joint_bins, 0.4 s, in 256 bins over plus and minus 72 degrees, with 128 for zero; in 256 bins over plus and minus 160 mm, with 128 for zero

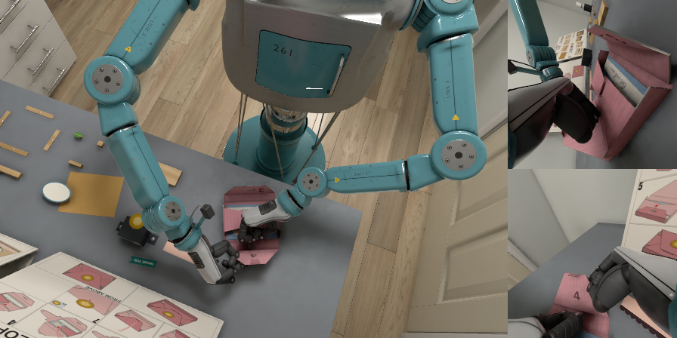R joints 77 28 -99 65 134 -24 9, 580 -38 866, -28 74 -61, 96 22 -17, 0, tips 21 44 80, 18 46 124, 6 44 74. L joints 79 21 -112 96 -5 -34 51, 523 -28 834, 61 -4 -79, -23 95 -22, 0, tips 21 -44 80, 17 -48 125, 6 -43 75. Torso joints 309. Base. Camera 718 -28 1733, -40 -3 -92, -19 98 5

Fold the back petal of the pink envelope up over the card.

134 137 119 147 122 137 139 0 128 128 128 128 129 129 128 128 128 128 128 128 128 128 128 128 0 128 128 128 128 128 128 128 128 128 128 128 128 128
